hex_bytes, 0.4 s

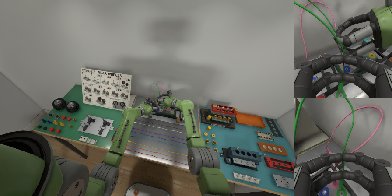R 101 668 590, -54 47 69, 79 1 61, 0, tips 18 -6 131, 18 6 132, -18 5 131, -18 -6 131. L 55 667 521, 60 47 64, 73 0 -68, 0, tips 18 6 131, 18 -5 131, -18 -6 131, -18 6 131. Base. Camera 1637, 0 75 66, 100 0 0

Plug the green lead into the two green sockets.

7CE7FF823800800800FF88007CE8268008648598008678598007AB83E7C980A81B800800800FFF800800800800800800800800800800800800800800800
